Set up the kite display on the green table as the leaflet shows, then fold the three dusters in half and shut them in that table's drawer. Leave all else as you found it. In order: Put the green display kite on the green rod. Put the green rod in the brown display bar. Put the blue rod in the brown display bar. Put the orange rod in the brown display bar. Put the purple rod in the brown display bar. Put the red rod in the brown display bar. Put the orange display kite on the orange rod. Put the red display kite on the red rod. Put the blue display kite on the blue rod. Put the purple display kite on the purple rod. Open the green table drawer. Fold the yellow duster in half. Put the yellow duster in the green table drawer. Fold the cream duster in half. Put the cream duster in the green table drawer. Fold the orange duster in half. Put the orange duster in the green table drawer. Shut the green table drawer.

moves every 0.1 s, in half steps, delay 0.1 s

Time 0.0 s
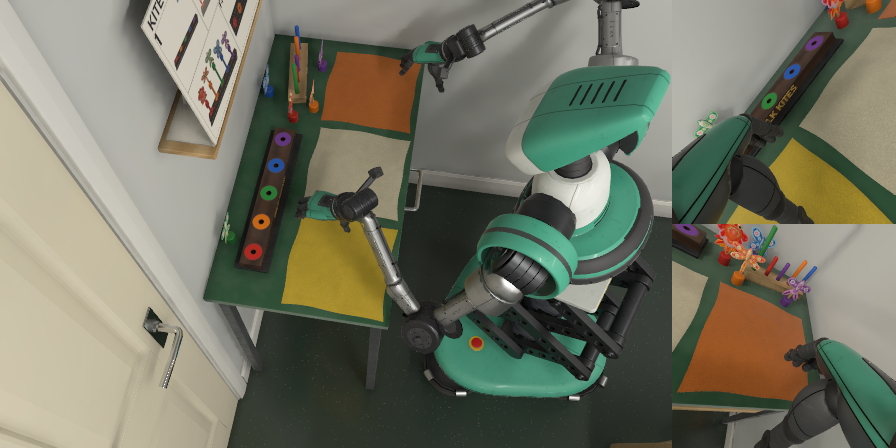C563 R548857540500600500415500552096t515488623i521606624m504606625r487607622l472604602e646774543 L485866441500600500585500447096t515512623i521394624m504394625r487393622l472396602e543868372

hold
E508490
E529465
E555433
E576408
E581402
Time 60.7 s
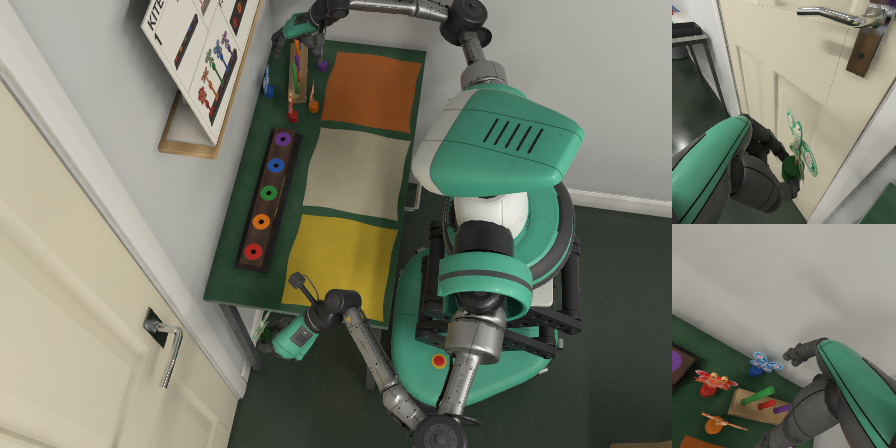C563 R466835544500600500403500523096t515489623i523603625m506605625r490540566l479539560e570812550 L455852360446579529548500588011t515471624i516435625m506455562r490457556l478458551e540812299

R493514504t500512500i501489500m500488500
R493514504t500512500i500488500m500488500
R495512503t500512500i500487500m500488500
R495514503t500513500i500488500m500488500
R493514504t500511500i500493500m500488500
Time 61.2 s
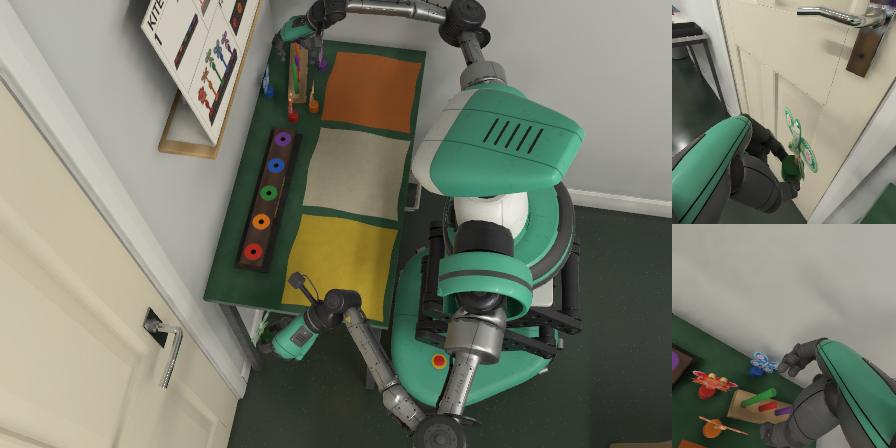C563 R465838545500600500403500523060t515508624i524581625m506585625r490540566l479539560e569813550 L455852360446579529548500588010t516470624i515435625m506455562r490457556l478458551e540812299

R493514504t500510500i500495500m500490500
R493514504t500502500i500496500m501495500
R494514501t500503500m501497500
R494514501t500499500i500499500m500499500
R495514503t500508499i499497500m500495499r500500499l500500499
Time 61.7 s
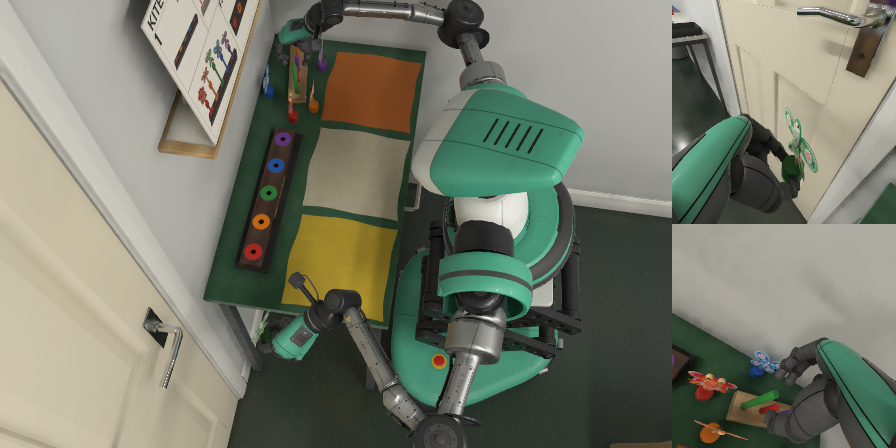C563 R463842545500600500403500523038t515519624i524571625m507572625r490540566l479539560e568814550 L455852360446579529548500588010t516470624i515435625m506455562r490457556l478458551e540812299

R497514502t500502500i499500500m500499500r499500500
R498514501t500505499i500498499m500497499r500500499
R500516500t500499500i501501500m500502500r500500501l501500500
R503516501
R502516499
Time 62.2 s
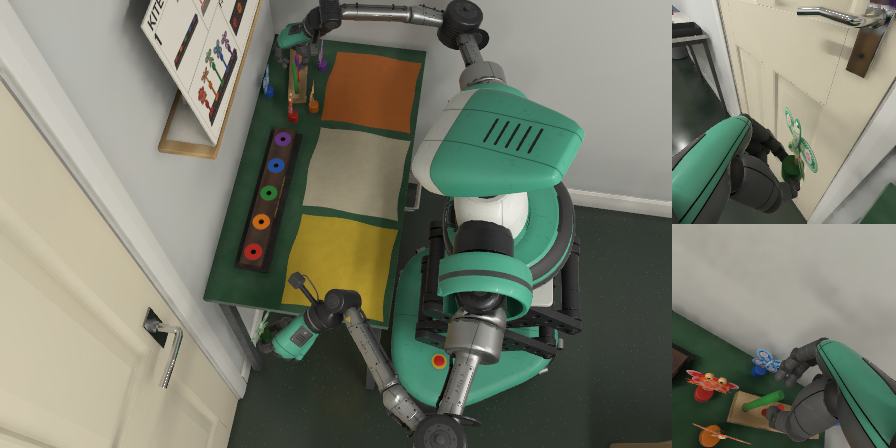C563 R462846546500600500403500523030t515524624i523569625m506569625r490540566l478539559e568815550 L455852360446579529548500588010t516470624i515435625m506455562r490457556l478458551e540812299

R500516500i500501500
R500516500
R500516500
R500514500
R501516502
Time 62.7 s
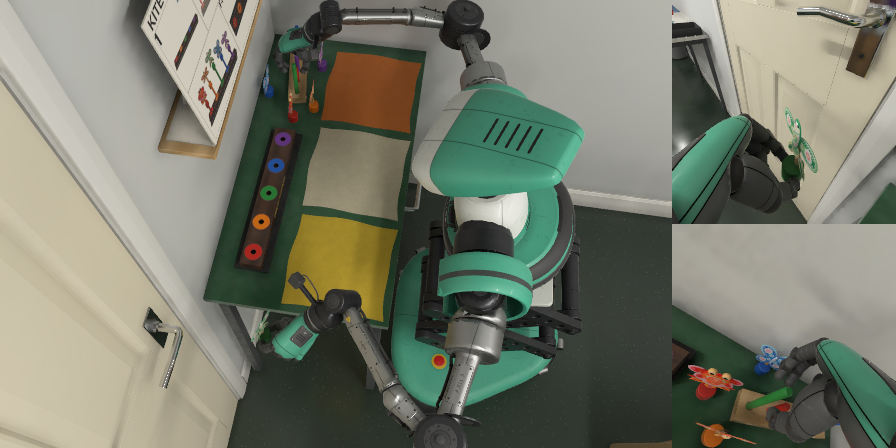C563 R462851546500600500403500523033t515523624i524571625m506571625r490540566l479539559e569815550 L455852360446579529548500588010t516470624i515435625m506455562r490457556l478458551e540812299

R501516502
R500516500
R500514500
R500512500
R500508500 Lt501488497
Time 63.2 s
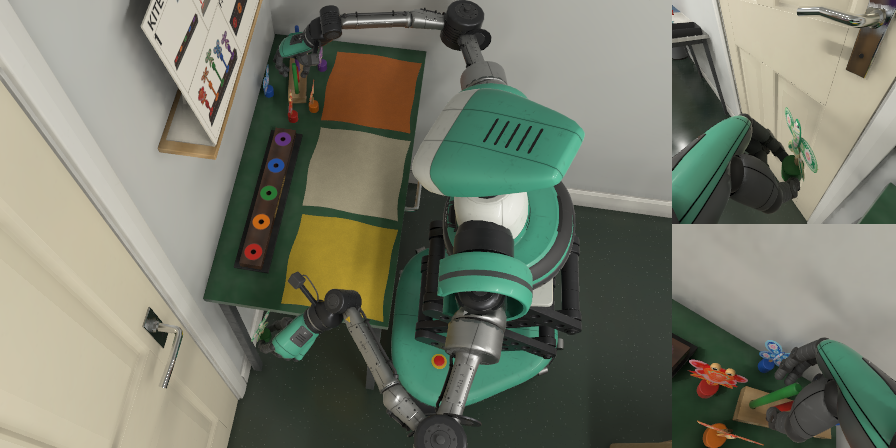C563 R462855546500600500403500523033t515523624i524571625m506571625r490540566l479539559e570816550 L455852360446579529548500588010t516470624i515435625m506455562r490457556l478458551e540812299

hold
hold
R502500499
hold
Rt500502500i500498500m500498500
R503500501t500504500i500496500m500496500
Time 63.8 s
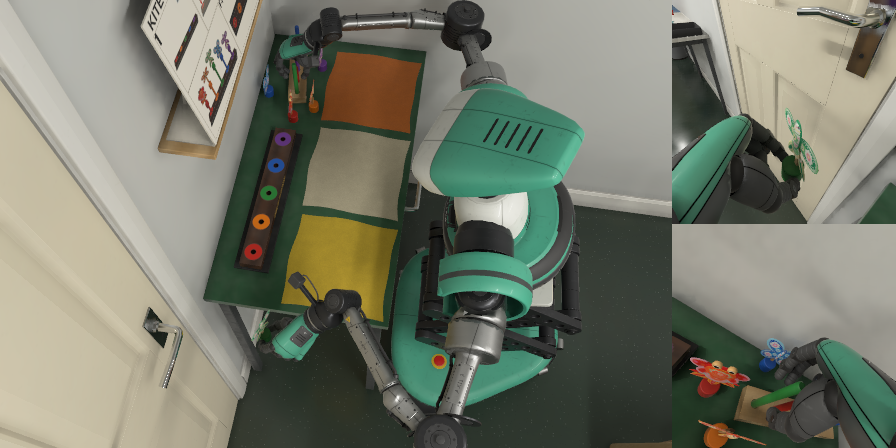C563 R462856546500600500403500523033t515523624i524571625m506571625r490540566l479539559e570816550 L455852360446579529548500588011t516471624i515435625m506455562r490457556l478458551e540812299

R504500500i500496500
Rt500503500i500496500m500496500
Rt500503500i500496500m500496500
Ri500496500m500496500
Rt500503500i500495500m500496500
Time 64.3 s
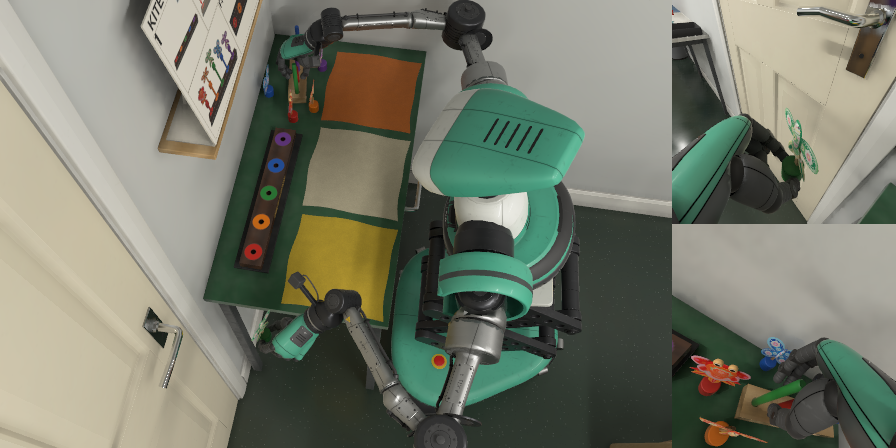C563 R463856546500600500403500523023t515527624i524565625m506565625r490540566l479539559e571816550 L455852360446579529548500588011t516471624i515435625m506455562r490457556l478458551e540812299

Rt500503500i500495500m500496500
Rt500503500i500495500m500496500
Rt500503500i500495500m500496500
Rt500503500i500495500m500496500
Rt499503500i500495500m500496500
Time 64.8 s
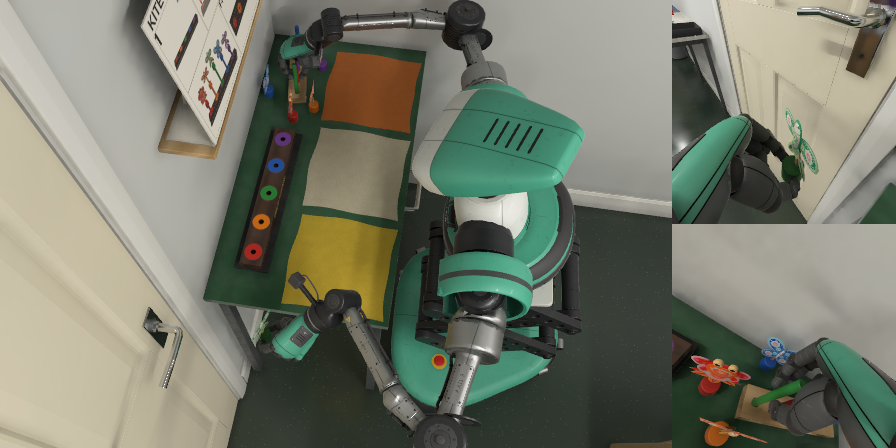C563 R463856546500600500403500523013t515531624i524559625m506560625r490540566l479539559e571816550 L455852360446579529548500588011t516471624i515435625m506455562r490457556l478458551e540812299

Rt499504500i500495500m500496500 Lt500488497
Ri500495500m500495500
Rt501503499i499498499m500499499r500500499
Rt502512496i498495497m499495497r500500497l500500498
Rt503520492i497492496m499492495
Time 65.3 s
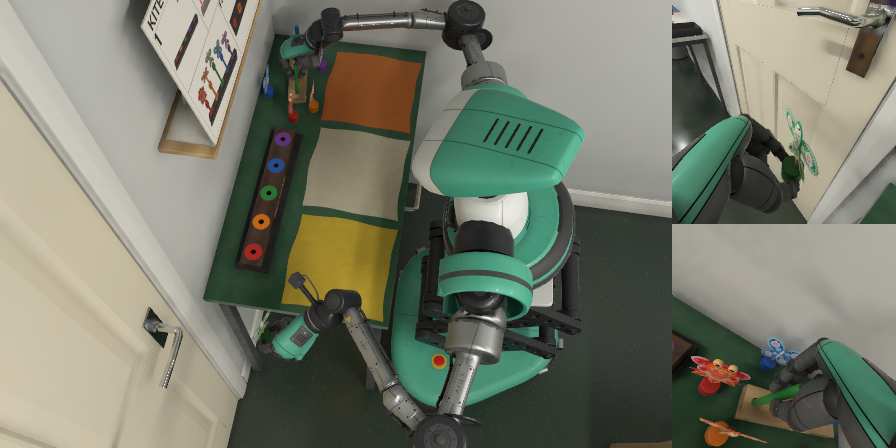C563 R463856546500600500403500523005t515534625i524552626m507555626r490540566l479539559e571816550 L455852360446579529548500588011t515471624i515435625m506455562r490457556l478458551e540812299

Rt502518493r500500497l500500497
Rt501513496i498493498m500493497r500500497
Rr500500497l501501498
R501496502r500500497l501501498
R501490502r500500497l500501498
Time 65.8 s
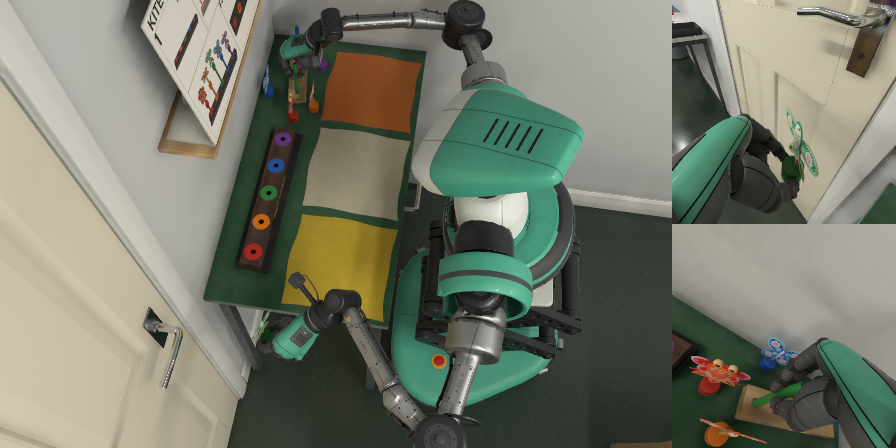C563 R463856546500600500403500523003t516536624i523552625m506555625r490540562l479540556e571816550 L455852360446579529548500588011t515471624i515435625m506455562r490457556l478458551e540812299

R500484500
R502480499503500501500i499494497r500501497l500500498
R502478499
R500478500500500500500t500514495l500501498
R500478500
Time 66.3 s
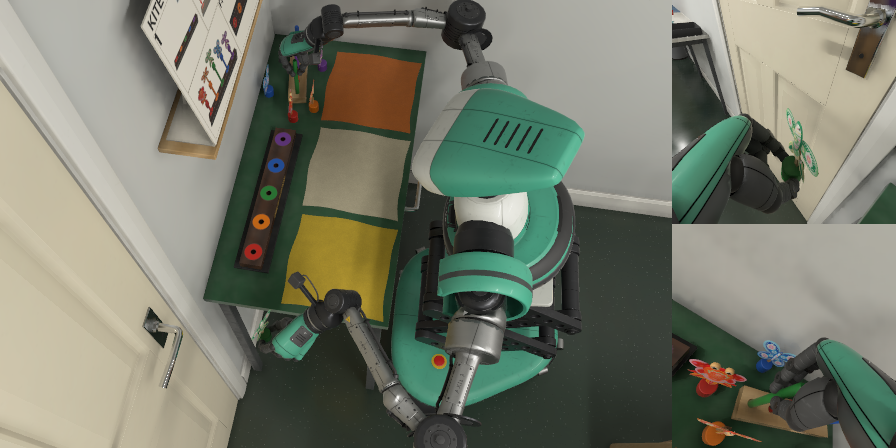C563 R463852546500600501403499523002t515536624i524552625m506555625r490541558l479541553e571815550 L455852360446579529548500588011t515471624i515435625m506455562r490457556l478458551e540812299

R500478500t500513495m499492496r499501499
R500482500
R500488500
R500494500r500502499l500500499
hold
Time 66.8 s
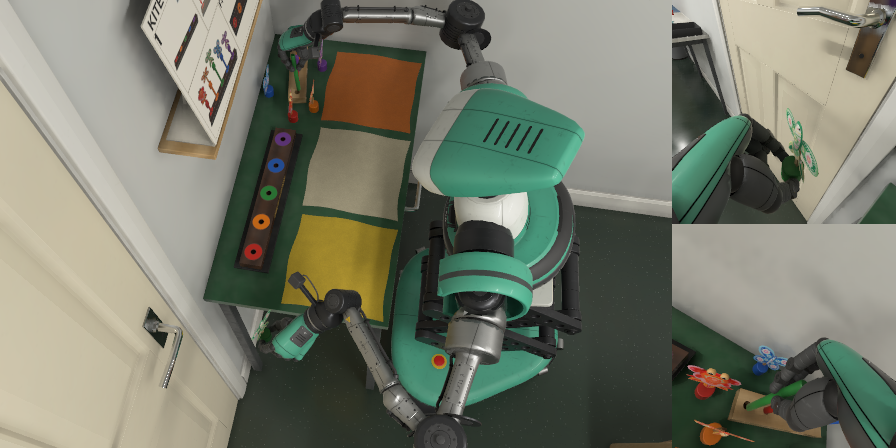C563 R463848546500600500403500523001t515537623i524551625m506555625r490541556l478542552e570815550 L455852360446579529548500588011t515471624i515435625m506455562r490457556l478458551e540812299

hold
R500484500
R500468500
R502452499e493490500
R501442497e483488499
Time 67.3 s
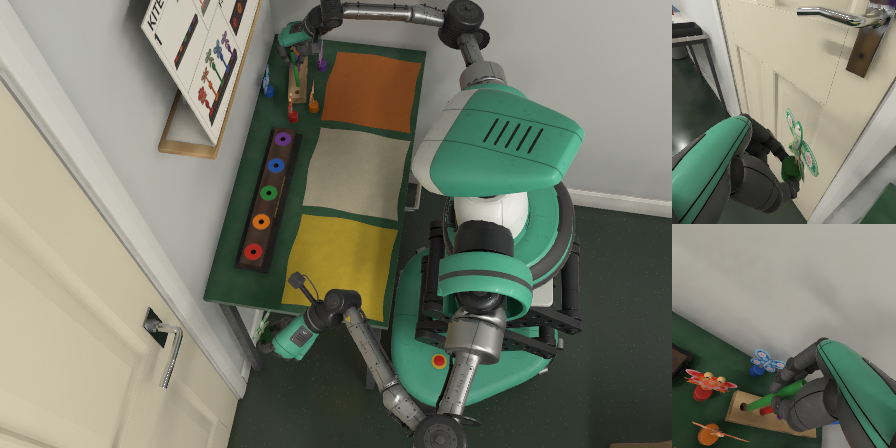C563 R463843546500600500403500523001t515537623i524551625m506555625r490543556l478542551e569815550 L455852360446579529548500588011t515471624i515435625m506455562r490457556l478458551e540812299

R500432500499500498500
R500436496
R496446482500498500500 Lt502487496i502512497
R494462464500496500500
R492474449500494500500
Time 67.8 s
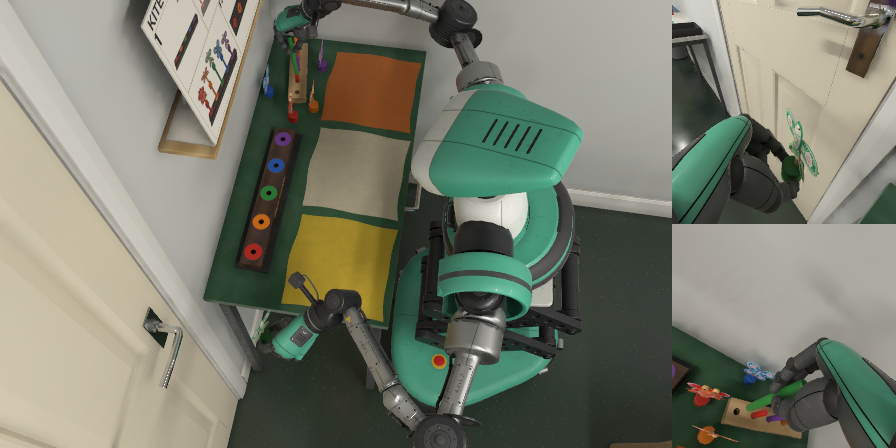C563 R462828543500600500403500522001t515537623i524551625m506555625r490543556l478542551e564813549 L455852360446579529548500588011t515471624i516435625m506455562r490457556l478458551e540812298

R489484441500492500500
R486492436500492500500
R488498435500494500500
R488502435500494500500
R488504435500494500500t500512496i498495498m500491495
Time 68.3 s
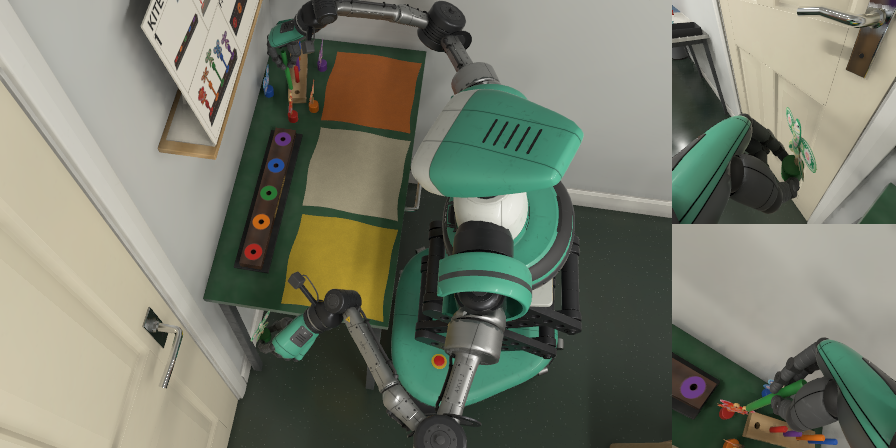C563 R459825527500600500401500516001t515537623i524551625m506555625r490543556l478542551e557813547 L455852360446579529548500588010t515470624i516434625m506455562r490457556l478458551e540812298

R488504435500494500500
R488504435500494500500e468500487
R486504436500494500500e471498487
R488504435500494500500
R489506436500494500500
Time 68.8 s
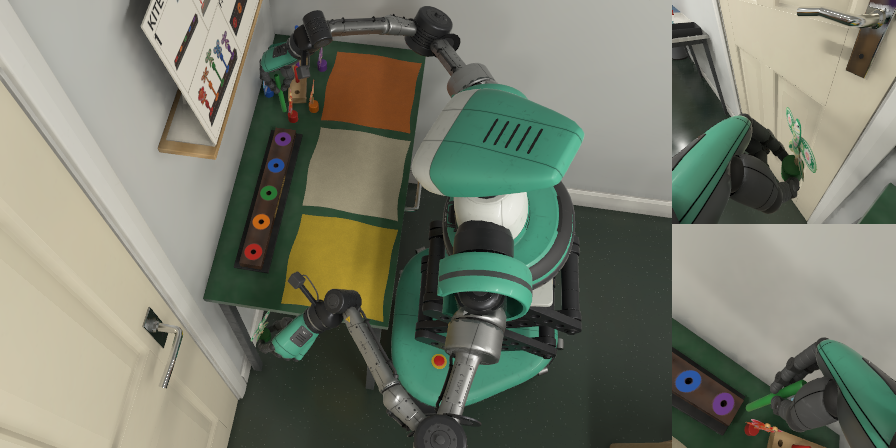C563 R456827510500600500401500511002t515537623i523551625m506555625r490543556l478542551e549814544 L455852360446579529548500588010t515470624i516434625m506455562r490457556l478458551e540812299

R489510436
R489514436500496500500
R489516436498494501500
R487516437498494501500
R487516437500494500500
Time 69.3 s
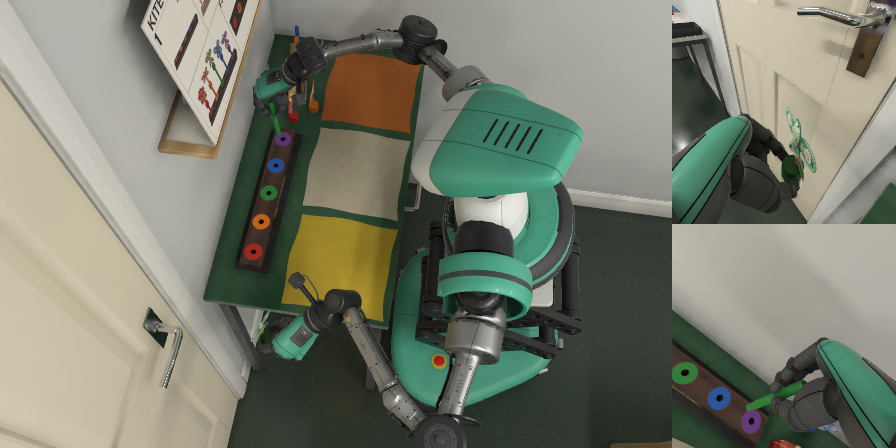C563 R453830493500600500400500506002t515537623i523551625m506555625r490543556l478542551e540816539 L455852360446579529548500588010t515470624i516434625m506455562r490457556l478458551e540812299

R489514436500494500500
R489514436500496500500
R489516436500496500500
R487516437501494502500e469500472
R489514436501494502500
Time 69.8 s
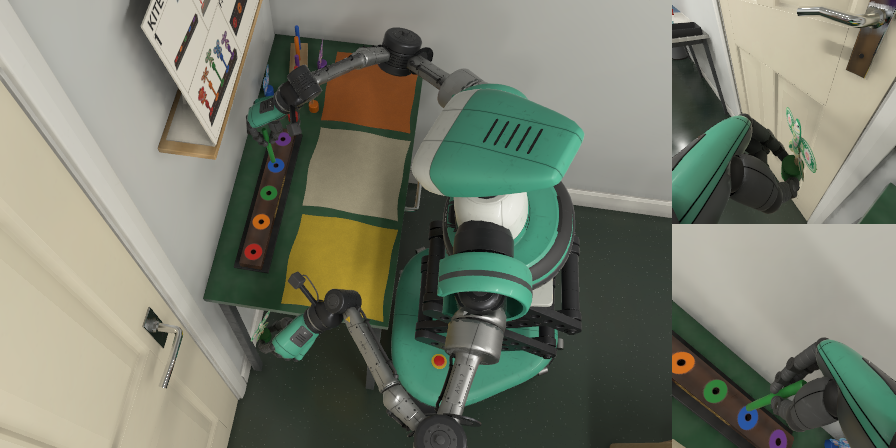C563 R449834476501600500400501502002t515537623i523551625m506555625r490543556l478542551e530819532 L455852360446579529548500588010t515470624i516434625m506455562r490457556l478458551e540812299

R491516440500494500500t499512496i499496499
R491528451
R493538466498498501500
R497538483
R500532496
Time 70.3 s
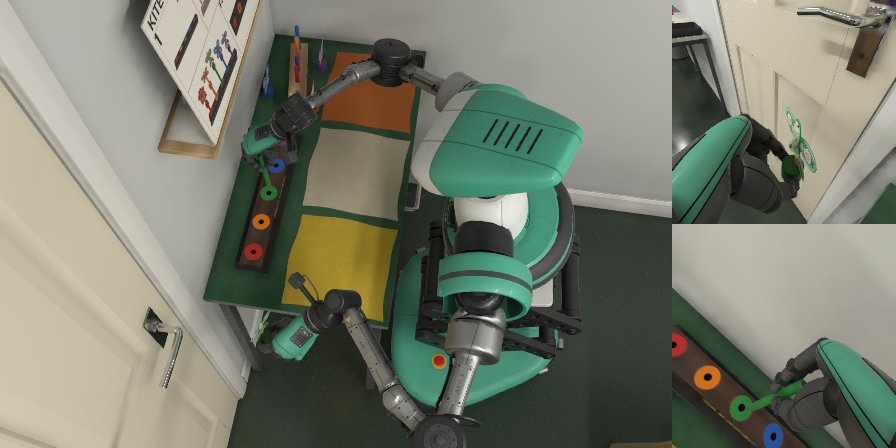C563 R447842463500600500400500498002t514537624i523551625m506555625r490543556l478542551e524821525 L455852360446579529548500588010t515470624i516434625m506455562r490457556l478458551e540812299

R501518502t500514495i499496498m499490494
Ri499495498
Rm500489494
Rt500516495i499495498
Rt500516494m500488494
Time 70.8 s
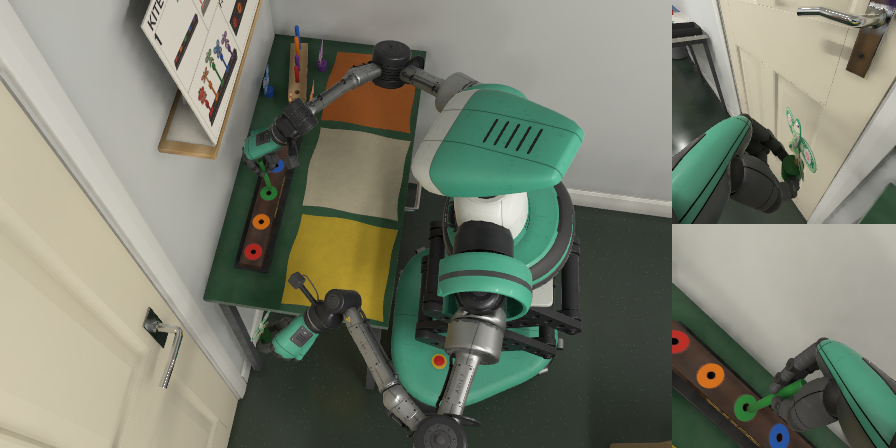C563 R447845463500600500400500498001t514537623i524551625m506555625r490543556l478542551e525823525 L455852360446579529548500588010t515470624i516434625m506455562r490457556l478458551e540812299

Ri498495498 Lt501489497
R500502500t501517494m498487493
R500504500
R500508500501500502500i498494498m498486493
R501510502500500504500t501518493i498493497
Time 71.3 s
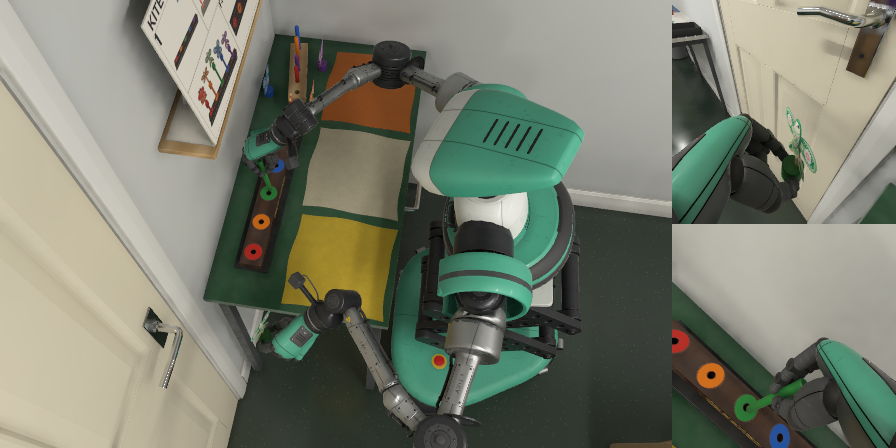C563 R447845463500600500400500498001t514537624i523551625m506556625r490543556l478542551e525823525 L455852360446579529548500588010t515470624i516435625m506455562r490457556l478458551e540812299

R501512502500500504500
R500514500500500504500t501518493i498493497m501485492
R500512500500500504500i499496498
R500510500500500504500t502518492i498493497m502488494
hold
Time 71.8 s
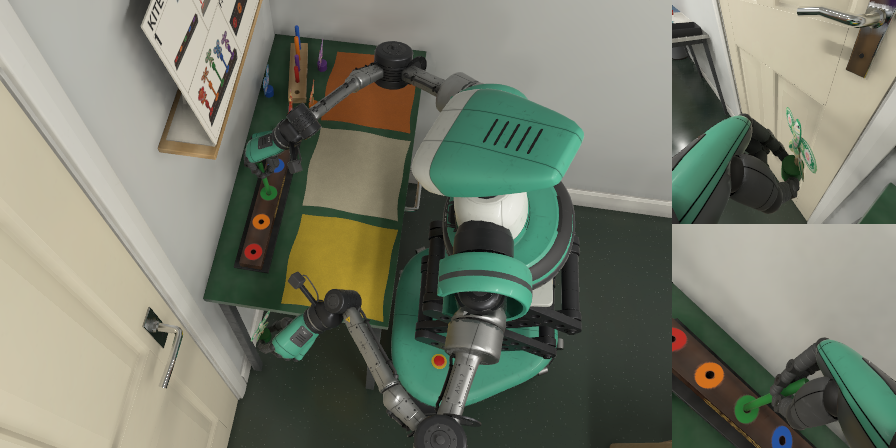C563 R447849463496600500400496498000t515540623i523548624m505556625r490543556l478542551e527825527 L455852360446579529548500588010t515470624i516435625m506455562r490457556l478458551e540812299

hold
Rt502514495i499496499m499487494
Rt504511496i500499500m498487494
Ri500501500
Rt505512496m498485493
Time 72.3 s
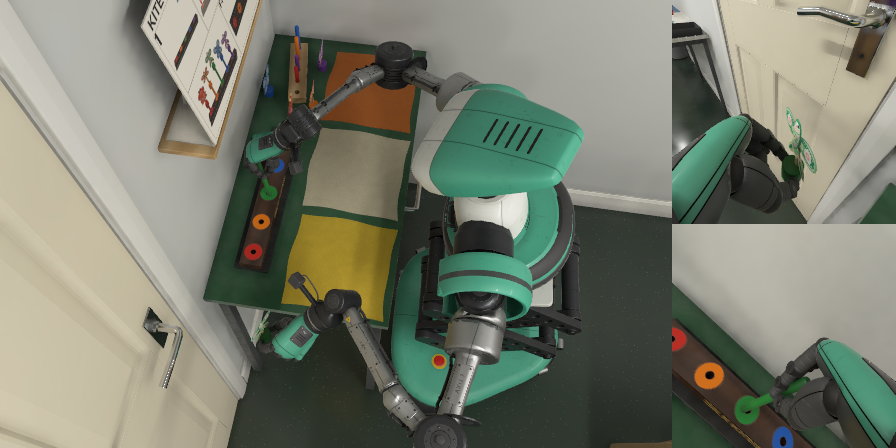C563 R447849463495600500400495498000t514539623i523546624m507559627r490543556l478542551e527825527 L455852360446579529548500588010t515470624i516435625m506455562r490457556l478458551e540812299

Rt504511496i499497498m499486493
hold
hold
hold
Rt502509497i499497499m500489495
Rt501508497i499498499m500490495
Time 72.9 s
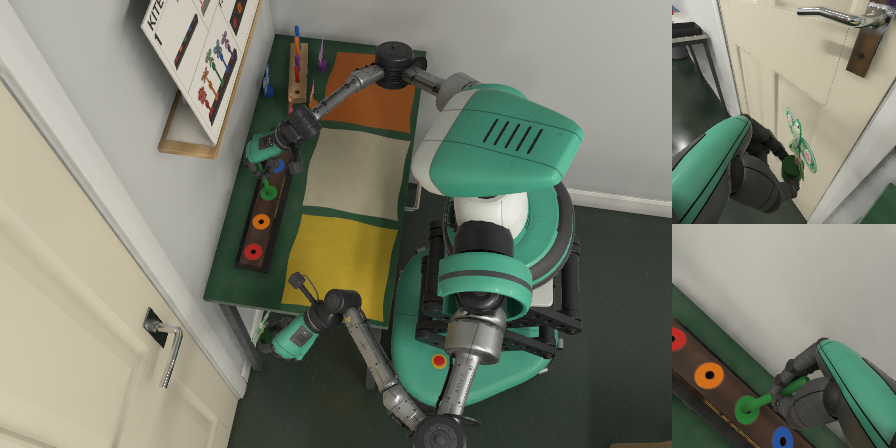C563 R447849463495600500400495498000t516540623i523547623m505557626r490543556l478542551e527825527 L455852360446579529548500588010t515470624i516435625m506455562r490457556l478458551e540812299

Rt501507498i499499500
Rt501506498m500491496
Rt501505498i499500500
hold
hold
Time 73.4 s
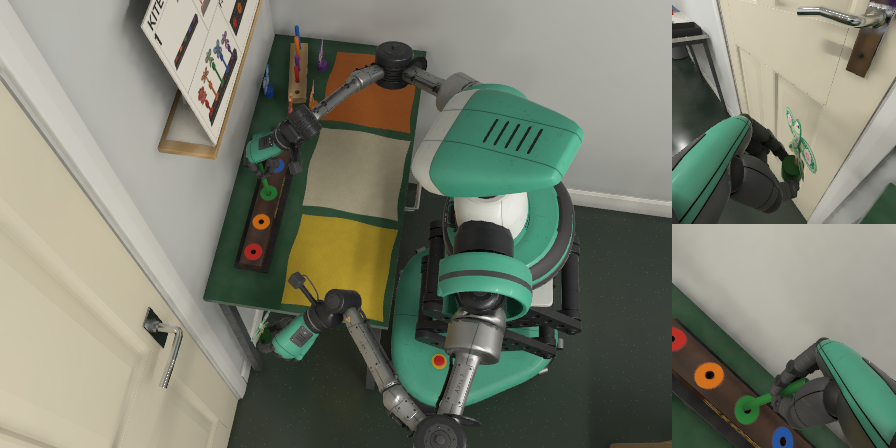C563 R447849463495600500400495498000t516539623i523547624m505557626r490543556l478542551e527825527 L455852360446579529548500588010t515470624i516435625m506455562r490457556l478458551e540812299

Rt502505499
Rt501506498i500501500m500491496
hold
Rm500492496
hold
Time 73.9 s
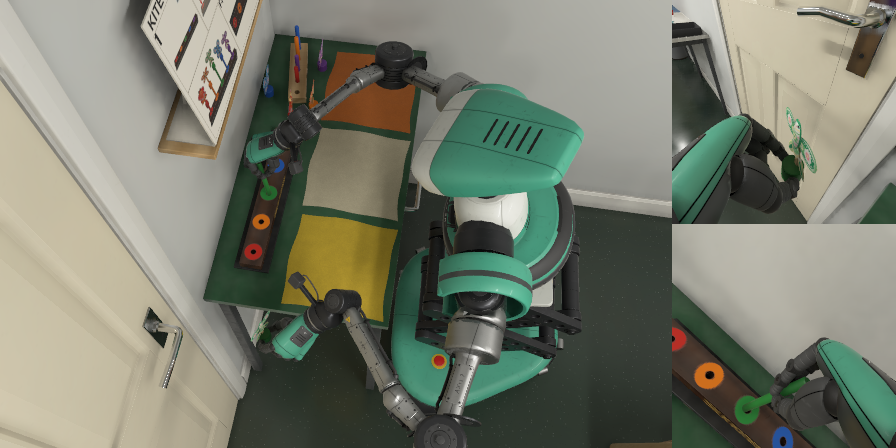C563 R447849463495600500400495498000t515539623i523548624m505557626r490543556l478542551e527825527 L455852360446579529548500588010t515470624i516435625m506455562r490457556l478458551e540812299

Rt501505499
hold
hold
hold
hold
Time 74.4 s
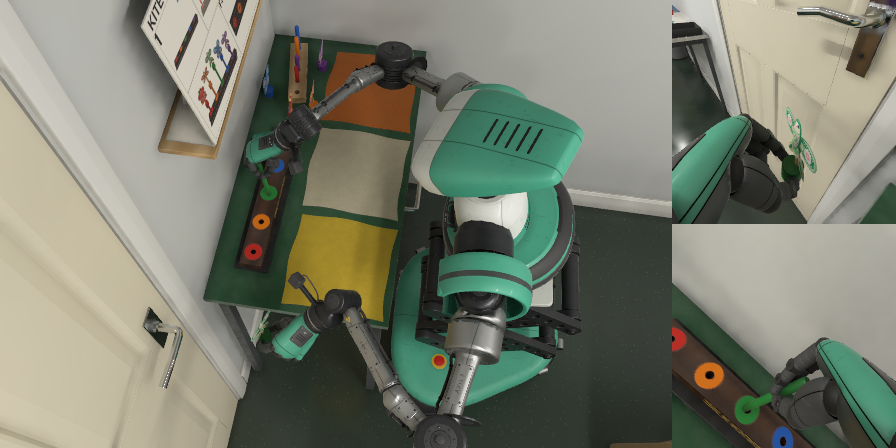C563 R447849463495600500400495498000t515539623i523548624m505558626r490543556l478542551e527825527 L455852360446579529548500588010t515470624i516435625m506455562r490457556l478458551e540812299

R503500501501500502500
R503500501504500502500
R504500500505500504500
R505500497506500506500
R505500497507500507500
R505500497509500506500
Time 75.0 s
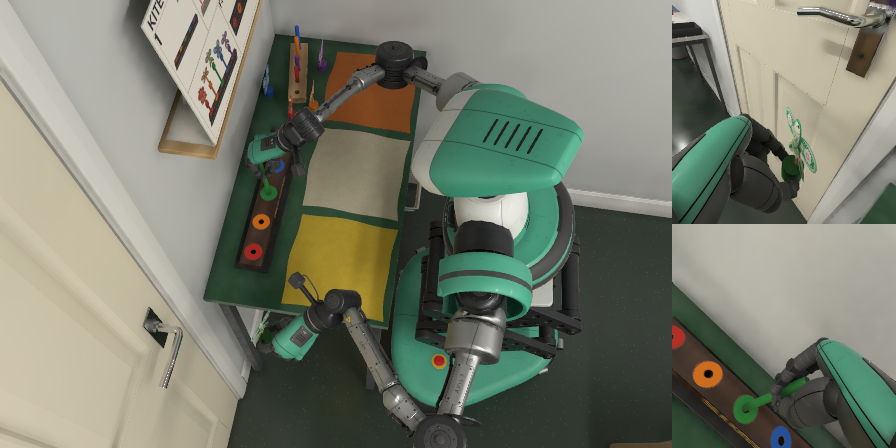C563 R447850463492600504400492498000t515539623i523548624m505558626r490543556l478542551e527825527 L455852360446579529548500588010t515470624i516435625m506455562r490457556l478458551e540812299

R504500500508500505500
R502500499505500504500
hold
hold
hold
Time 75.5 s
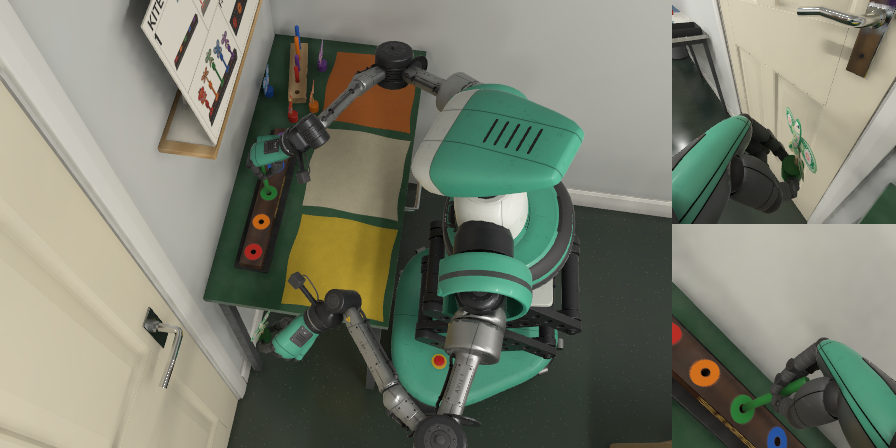C563 R448850463488599509401488497000t515539623i523548624m505558626r490543556l478542551e527825527 L455852360446579529548500588010t515470624i516435625m506455562r490457556l478458551e540812299

R502500499
R502504499 Lt502489497i501514496
R502506499
R502506499
R501506502t502505499i500501501
R501508502
R500508500
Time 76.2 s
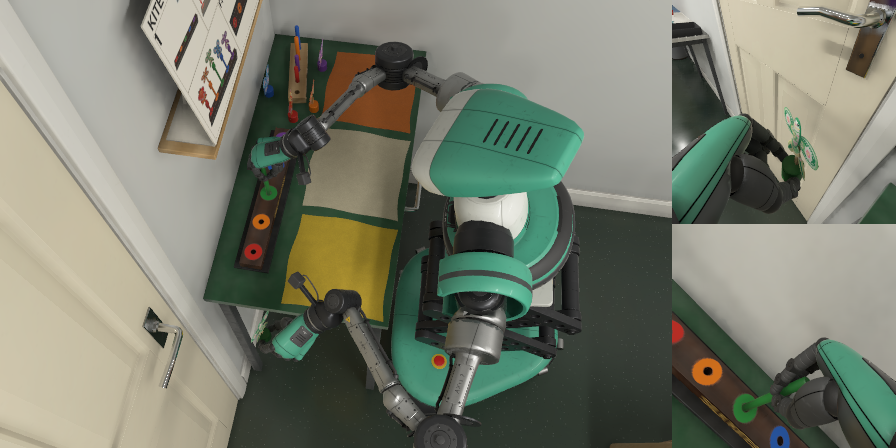C563 R448851463488599509401488497000t515539623i523549624m505558626r490543556l478542551e527826527 L455852360446579529548500588010t516470624i515435625m506455562r490457556l478458551e540812299

R500506500
R500506500
R500508500
R502508499
R502508499
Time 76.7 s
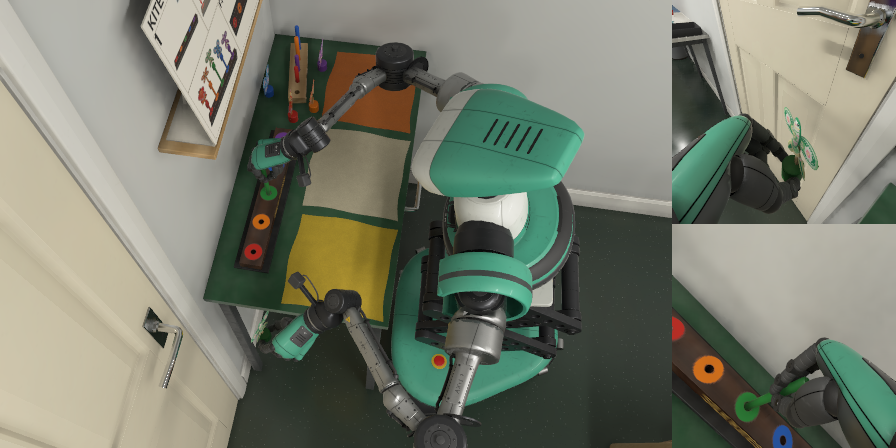C563 R448853463488599509401488497000t516539624i523549625m505558626r490543556l478542551e528827527 L455852360446579529548500588010t516470624i515435625m506455562r490457556l478458551e540812299

R500508500
R500508500e502496503 Lt500489497
R500506500
R500506500
R500508500
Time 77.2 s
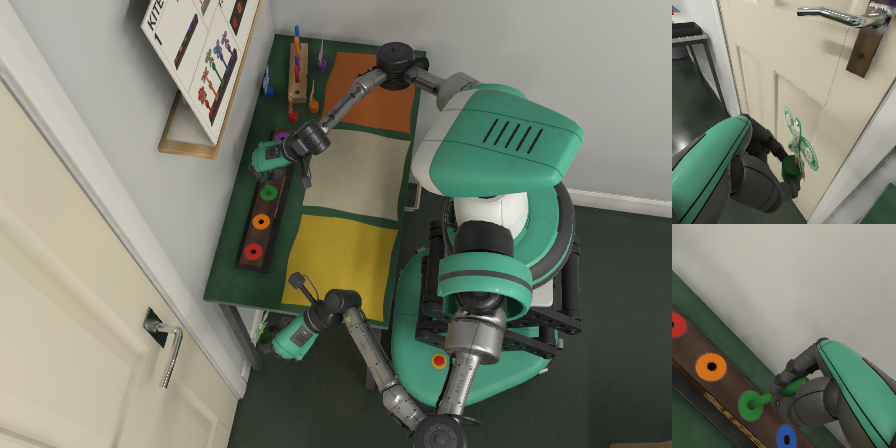C563 R448856463488599509401488497000t516539624i523549625m505558626r490543556l478542551e528827527 L455852360446579529548500588010t516471624i515435625m506455562r490457556l478458551e540812299

R500508500
R500512500t502506498i500499500m501490496
R500500500t503508496i500498499m500490495
hold
Ri499499499
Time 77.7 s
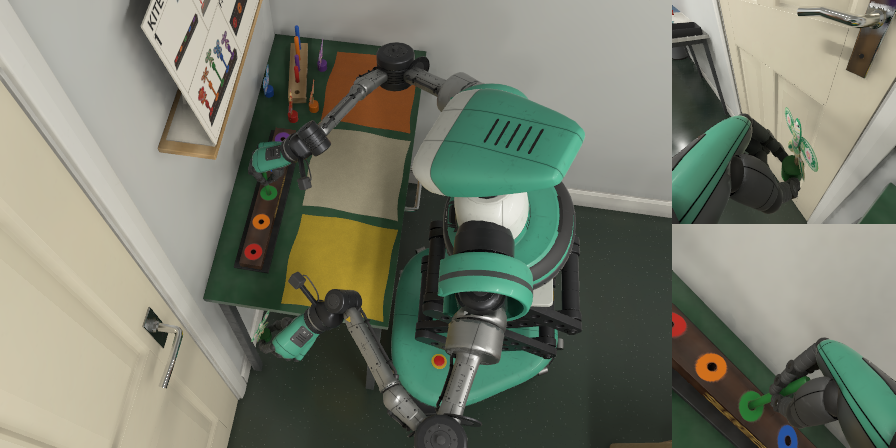C563 R448856463487599509401487497000t516539624i523549625m506557626r490543556l478542551e528827527 L455852360446579529548500588011t516471624i515435625m506455562r490457556l478458551e540812299

Rt502508497m501491496
Rt500509497i498497499m501492497
hold
R500502500t500505499i499498500m500493498
R503506501i500499500m500492497
